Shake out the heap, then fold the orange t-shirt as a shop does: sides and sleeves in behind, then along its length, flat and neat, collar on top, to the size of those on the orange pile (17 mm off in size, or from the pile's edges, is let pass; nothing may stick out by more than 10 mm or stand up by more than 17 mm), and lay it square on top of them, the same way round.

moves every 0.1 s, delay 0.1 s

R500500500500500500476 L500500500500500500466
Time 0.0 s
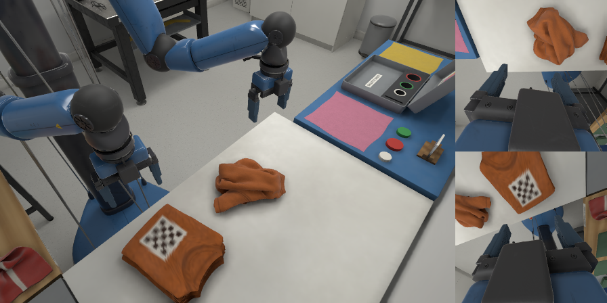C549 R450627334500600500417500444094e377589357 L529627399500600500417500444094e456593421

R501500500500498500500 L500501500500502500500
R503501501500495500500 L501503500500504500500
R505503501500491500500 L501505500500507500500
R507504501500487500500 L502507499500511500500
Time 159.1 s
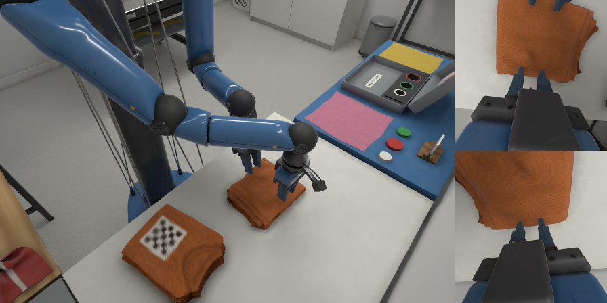C549 R544673361500600499570501571030e465606373 L521672384520596479429499429030e477627468

R500500499
hold
hold
R502496504499500500512 L503496503498500500512
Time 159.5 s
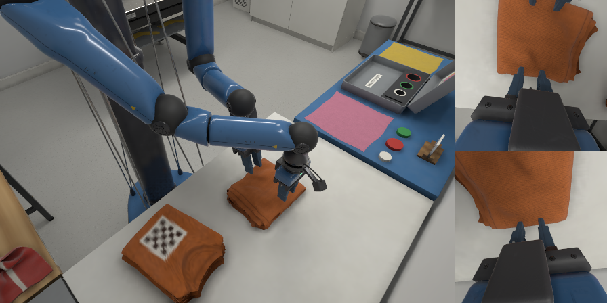C549 R544673361500600499570501571030e465606373 L521672384520596480429499429030e477627468

R506491507498500501500 L506491506497500500500
R510487510497500501500 L510487510496499499500
R512485514496500501500 L513485512494499499500
R513485515495500500500 L515485514493500499500
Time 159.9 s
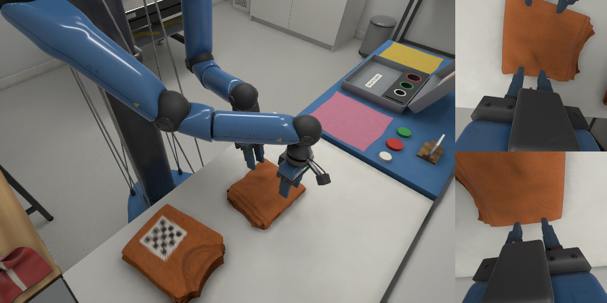C549 R547669364499600496570503571042e468604375 L524668387520595476430497429038e475627470

R513486516495499500500 L516485514494500499500
R514487516496499501500 L516486515494499499500
R514488515496500501500 L515488514494499498500
R511491511497500501500 L512492510496500499500
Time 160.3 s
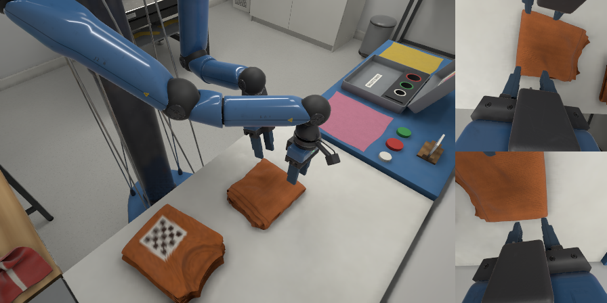C549 R553663371498599489570509571042e474598379 L531662393521592466430490429042e470626473

R507495508498500500500 L508495506497500500500
R504498503499500500500 L504498503
hold
R500499500
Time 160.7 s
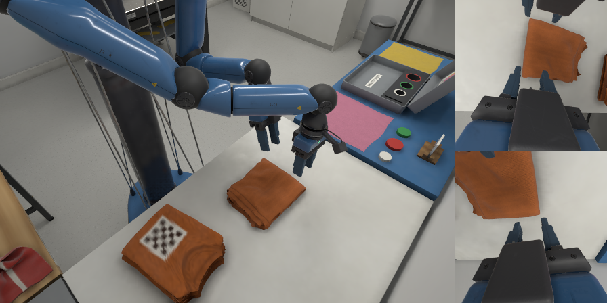C549 R556661374498599485570512571042e478593382 L535659396522590462430487430042e467626473

hold
hold
R499505500e499506500 L500505500e500505501
R500513500e499514500 L500513500e500513501
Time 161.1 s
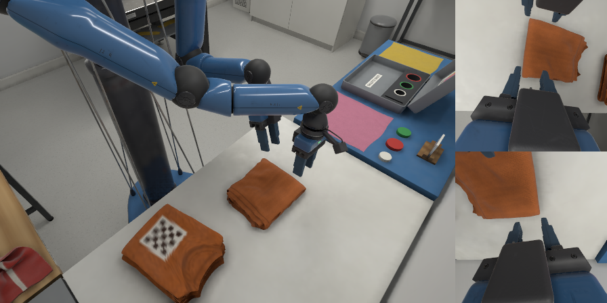C549 R556660374498599485570512571042e478593382 L535659396522590462430487430042e467626473

R500520500e500520500 L500520500e500519501
R500523500e500520500 L500523500e499521501
R500524500e500520500 L500523500e499520501
R500519500e500520500 L500519500e500520501
